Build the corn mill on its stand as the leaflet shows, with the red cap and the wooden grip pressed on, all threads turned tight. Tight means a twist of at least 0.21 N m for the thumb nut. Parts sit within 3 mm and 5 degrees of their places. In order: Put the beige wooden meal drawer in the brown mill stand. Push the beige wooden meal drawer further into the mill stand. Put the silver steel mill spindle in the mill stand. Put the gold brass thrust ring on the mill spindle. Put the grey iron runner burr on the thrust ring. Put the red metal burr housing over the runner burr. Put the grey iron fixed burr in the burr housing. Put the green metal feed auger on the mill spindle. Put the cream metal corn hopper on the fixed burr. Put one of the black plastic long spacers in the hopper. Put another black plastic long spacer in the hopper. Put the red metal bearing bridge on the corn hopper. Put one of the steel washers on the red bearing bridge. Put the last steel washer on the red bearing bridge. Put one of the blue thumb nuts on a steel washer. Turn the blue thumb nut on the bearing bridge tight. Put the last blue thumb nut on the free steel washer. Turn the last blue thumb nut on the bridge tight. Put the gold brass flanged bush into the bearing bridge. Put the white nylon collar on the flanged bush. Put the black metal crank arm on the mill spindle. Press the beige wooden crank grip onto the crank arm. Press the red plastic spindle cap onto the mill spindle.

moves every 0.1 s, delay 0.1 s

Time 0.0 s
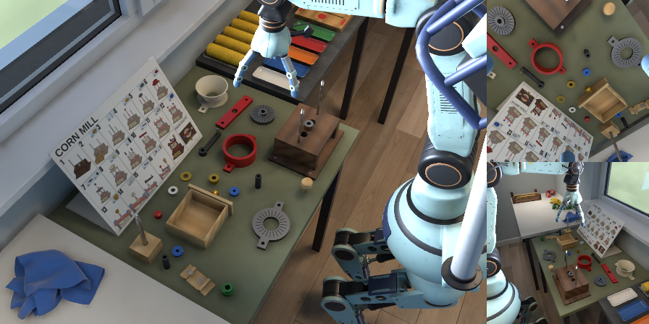C551 R518707482501600500476500403142t500418647i571541647m429541647e597641447

hold
B500501500
B501505502
B503510503
B505515505
B506519506
B507523507
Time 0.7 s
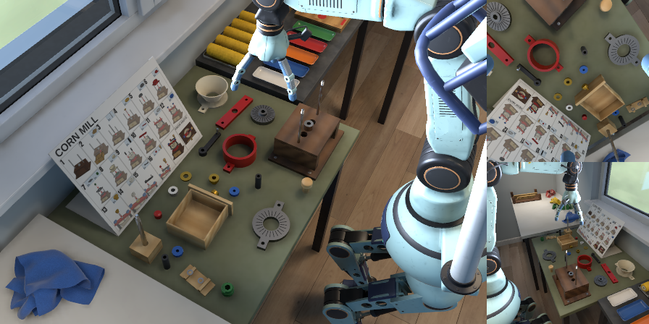C551 R516707479501600500477500403142t500418647i571541647m429541647e594641443

B508527509
B508530510
B509532511
B510534511
B510536512
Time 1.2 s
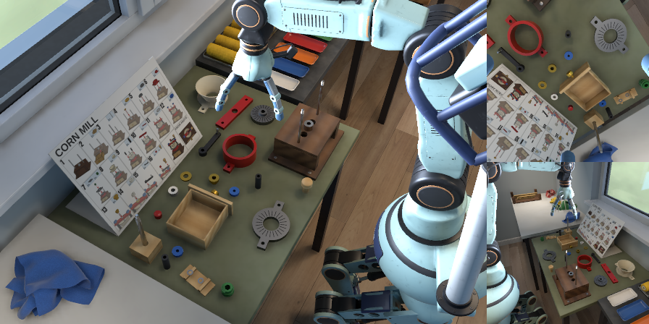C551 R508707462501600500480500402142t500418647i571541647m429541647e587641429

B510537512
B511537512
B510536511
B510535511
B509532510
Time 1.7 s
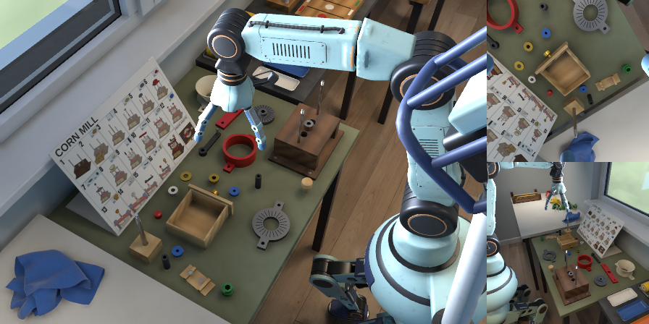C551 R496707437501600500485500401142t500418647i571541647m429541647e577641409

B509530510
B508527509
B507523508
B505518506
B504514504
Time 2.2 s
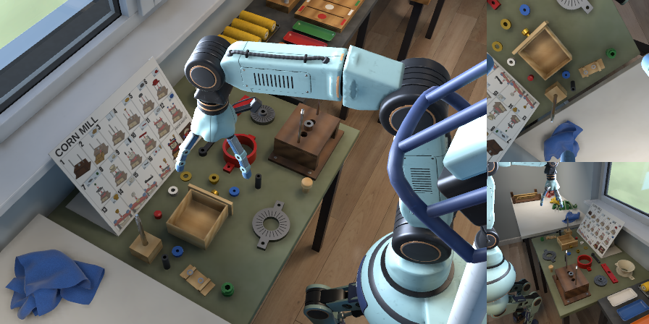C551 R488707419501600500488500401142t500418647i571541647m429541647e570641393

B503510503
B502506502
hold
hold
hold
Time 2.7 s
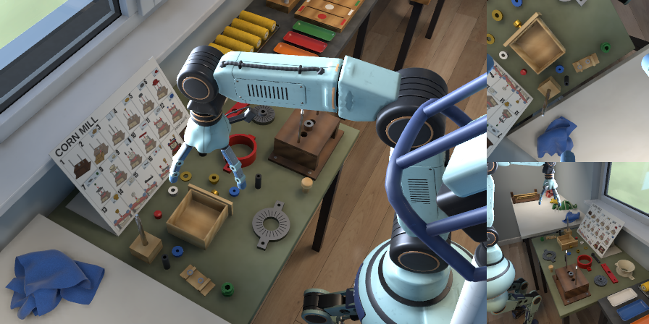C551 R485707412501600500490500401142t500418647i571541647m429541647e568641388

hold
hold
R500486500500503500500t500512500i490494500m510494500
R500477503500507500500
R499494510500517500500t500511500i491495500m509495500
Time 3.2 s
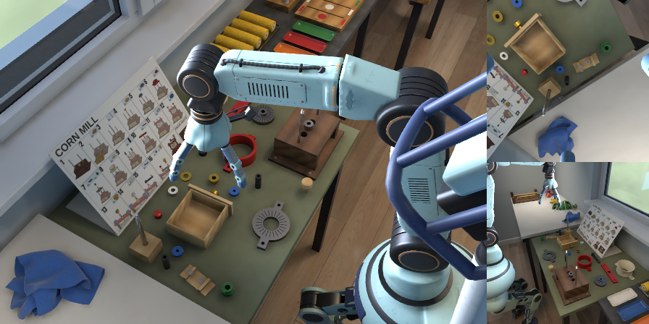C551 R485704412501600500488500401142t500420647i569540647m431540647e568641388

R497518517499528500500t500507499i491495499m509495499
R497527517499533500500t500506500i491495500m509495500
R498528515500534500500t500505500i491495500m509495500
R498527513500535500500t500506500i490494500m510494500
R498525512499535500500t500507500i490494500m510494500
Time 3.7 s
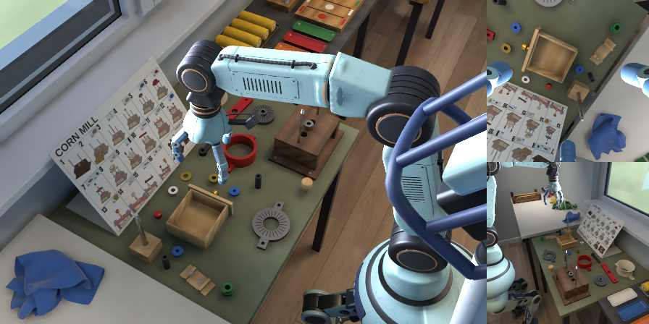C551 R484710419500600499447499415111t500435647i554531647m446531647e565642390

R499523511499534500500t500508500i490494500m510494500
R499524511499534500500t500508500i490494500m510494500
R499522511500534500500t500508500i490494500m510494500
R499521511500534500500t500508500i490494500m510494500
R498521510499534500500t500508500i489494500m511494500
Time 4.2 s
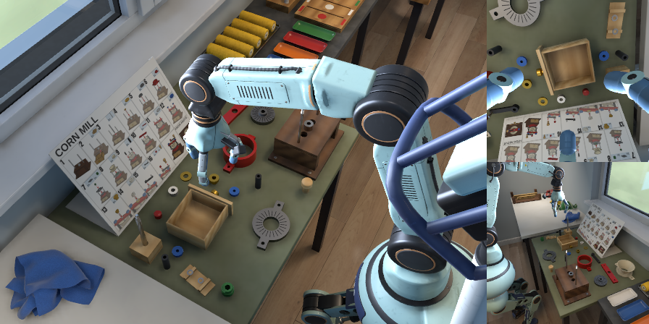C551 R483725426500600498404499473080t500446647i539522647m461522647e561644393

R498521510499535500500t500511500i489494500m511494500
R498521510499535500500t500512500i495497500m505497500
R499521510499534499500t500512500i495497500m505497500
R499521510499534499500t500512500
R499521510499534500500t500503499i493496498m507496498
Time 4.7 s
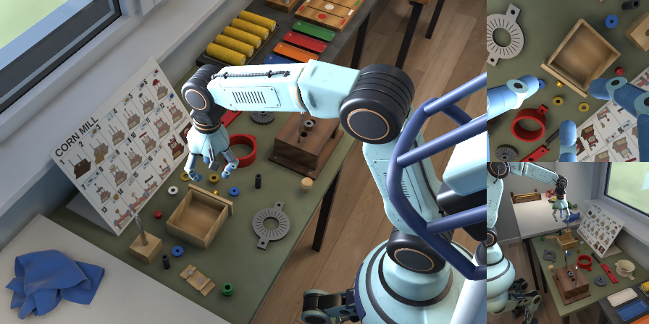C551 R482736431499600496407501537051t500462647i527516647m473516647e556646397

R499521510499534499500t500512495i482490492m518490492
R499521510499534499500t500504499i495497498m505497498
R498522510499535499500t500512497i489494495m511494495
R499523510499534499500t500497502i507504503m493504503
R499523511499533499500t500497502i509505504m491505504
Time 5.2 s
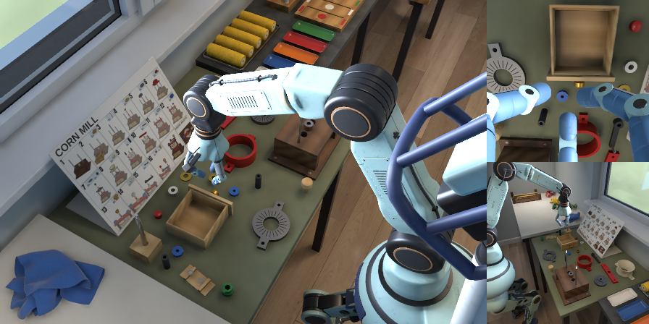C551 R482747436499600495444503583026t500473644i515509643m485509643e550650401

R499525512499534499500
R498526513499534499500
R498528513499534499500
R498528512499531499500
R499527511499527499500
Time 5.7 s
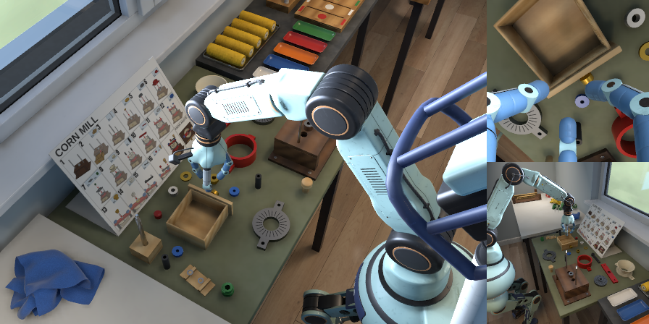C551 R481761443498600494506506600040t500471646i524514647m476514647e544655407

R499524508499521500500
R499518504499514500500
R500510501500507500500
hold
hold
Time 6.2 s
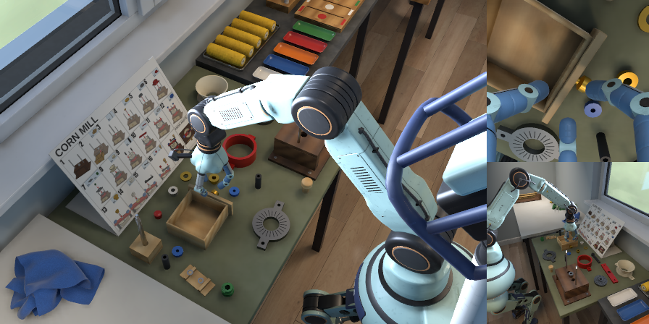C551 R480773447497600493545507589041t500471647i524514647m476514647e539660411

R500500500
R500502500
R500508500
R500515500
R499520501
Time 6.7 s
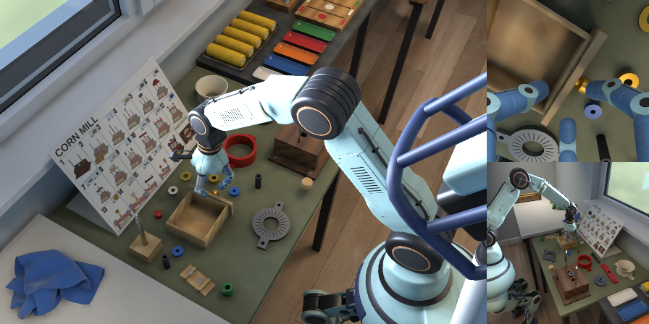C551 R480775447497600494545507589041t500471647i524514647m476514647e539661411

R499522501
R500521500
R501519499
R500515500500500500500
R500510500
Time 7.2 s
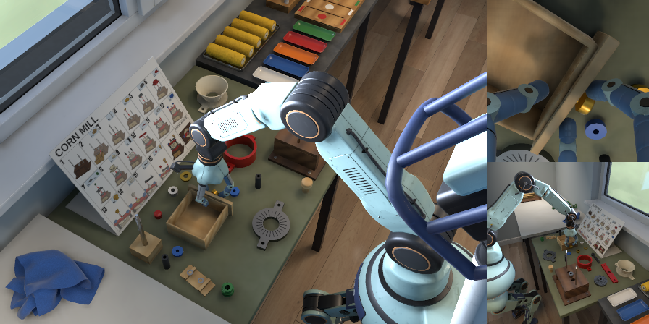C551 R480785447497600494545507589041t500471647i524514647m476514647e534666414

R500505500
hold
hold
Rt500506500i494497500m506497500
Rt500512500i489494500m511494500
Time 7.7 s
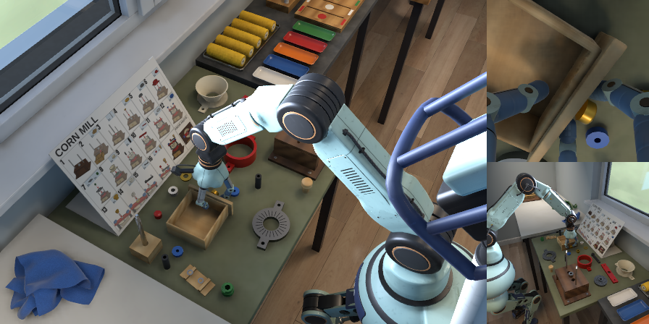C551 R480789447497600494545507589041t500471647i524514647m476514647e533667415

Rt500512500i489494500m511494500
Rt500512500
Rt500506497i490494495m510494495
Rt500516490i477487484m523487484
Rt500525483i467480472m533480472
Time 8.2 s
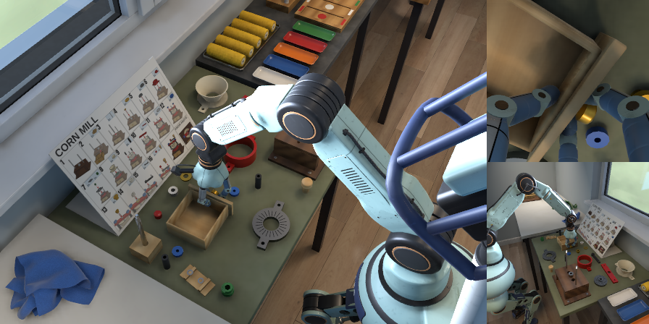C551 R480789447497600494545507589019t500482647i515509647m485509647e533667415

Rt500526483
Rt500526483i471481475
Rt500527483i470480475m529480475
hold
R500497500
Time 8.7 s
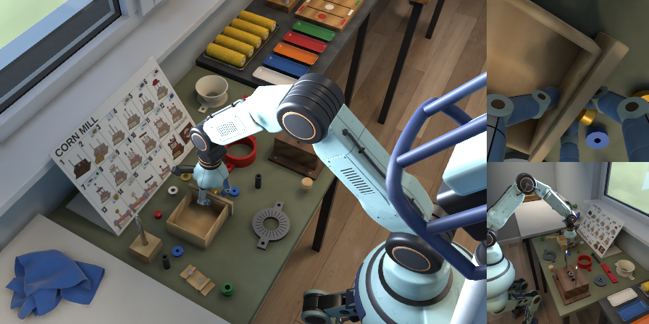C551 R480789447497600494545507589014t500484645i512509645m489509645e533667415

R500484500
R502470500500501500500i471479474m529479474
R515461499500504499500
R530460497500508499500
R546471496500512499500
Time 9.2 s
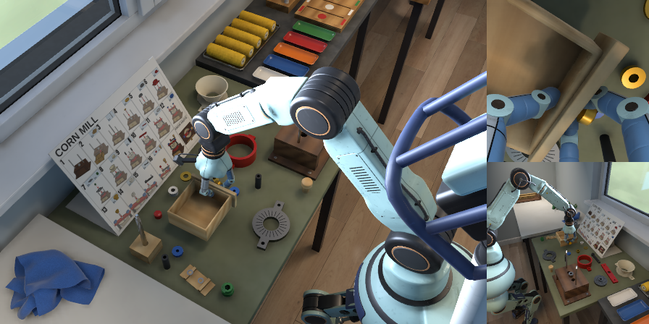C551 R484776447498600494549506587014t500484645i512509645m489508645e539661412

R558483495499516499500
R562490495499518498500t500527483i472478475m528478475
R563491496500520498500
R563490498500521498500
R563490501500522498500
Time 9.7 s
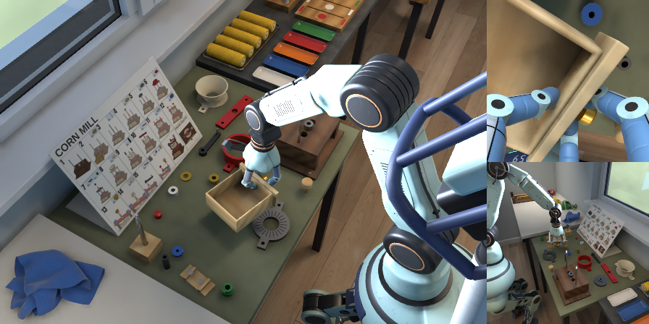C551 R513768445497600495572505569014t500484645i512508645m489508645e559646403

R563490505500523497500
R563490509500525497500
R562490514500525498500
R560491518500524498500
R560491523500525497500
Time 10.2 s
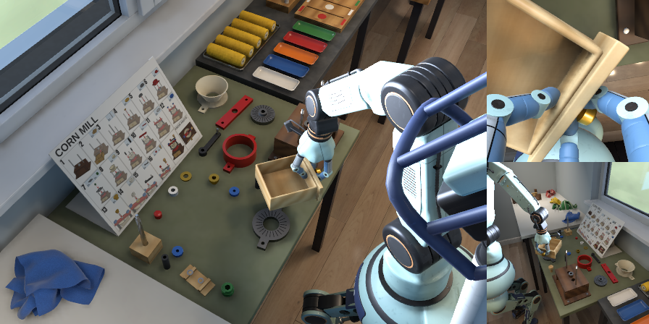C551 R547762449498600496595503532014t500484645i512508645m489508645e573640394

R557491527501524497500i473477475m527478476
R557492530501524498500
R554494531501522498500
R548499528501519498500
R542503525501516498500
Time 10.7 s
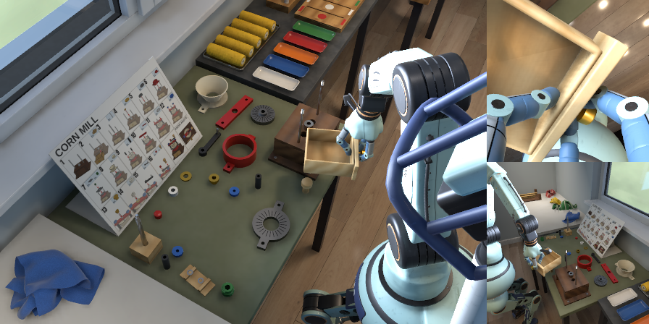C551 R580758465499600498599501484014t500484645i512508645m489508645e577639399

R534509520501512498500
R529515517501511499500m526477476
R522521514501510499500
R517527510501509499500
R511534507501508499500t500528482i474477476
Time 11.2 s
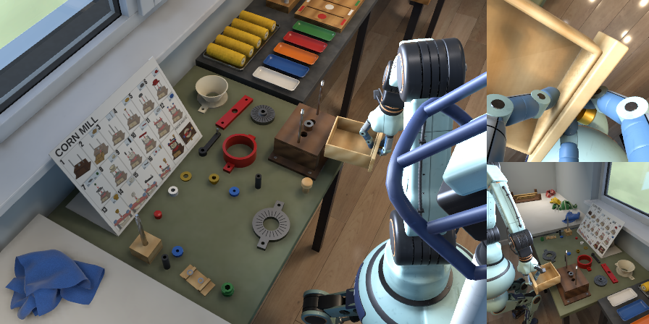C551 R595764474500600498593500464014t500483645i512508645m489508645e581642413

R505538504501508500500
R501534502501506500500
R500524501500504500500m525477477
R499512500500502500500
hold
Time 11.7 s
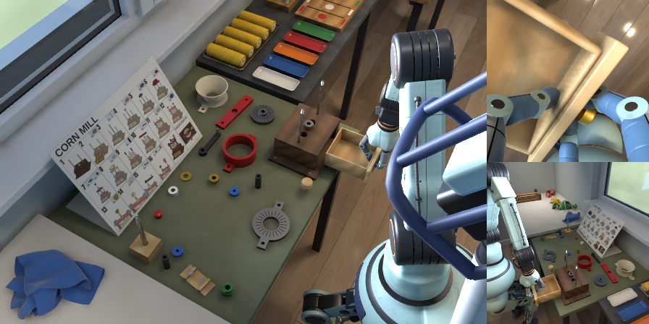C551 R598783476500600498587499452014t500483645i512508645m489508645e582649429

hold
hold
R497503501502500502500i475477477
R494507501503501503500
R493505502503500502500
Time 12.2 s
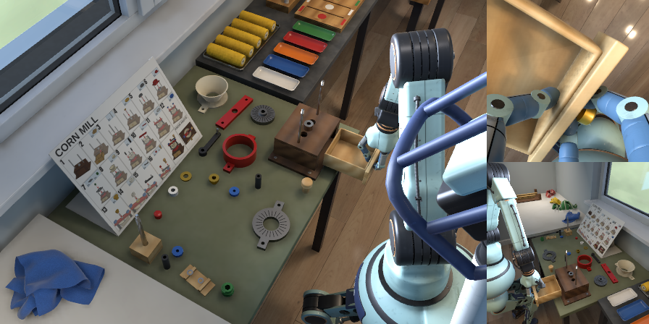C551 R597784477499600501587501451014t500483645i512508645m489508645e582649430

R491502504m524477478
R489500506
R488500507
R485500509
R481500511i476476477m523476478
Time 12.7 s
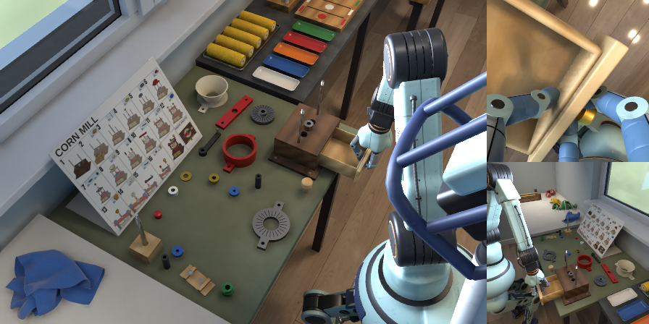C551 R591785479498600502587503452014t500483645i512508645m489508645e580651431

R478500513
R477501513
R481502511
R487501508
R493500504t500529481i477476478
